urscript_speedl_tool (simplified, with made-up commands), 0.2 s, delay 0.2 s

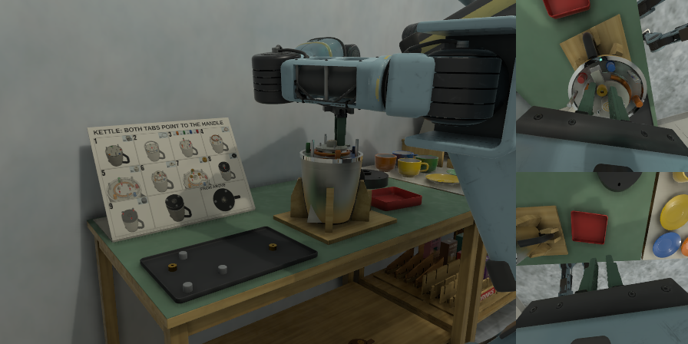R 468 98 1238, 1 100 -1, 71 0 71, 16. L 216 170 1066, 1 100 -1, -1 -1 -100, 24. Base. Camera 395, 0 23 97, 100 0 0

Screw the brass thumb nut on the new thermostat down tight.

right: speedl(in_tool([0.000, 0.000, 0.000, 0.00, 0.00, 0.00]), a=5)
right: rq_move(218)
left: speedl(in_tool([0.000, -0.001, 0.002, 0.02, 0.02, -2.06]), a=5)
left: rq_move(181)
set_base([0.000, 0.000, 0.00])
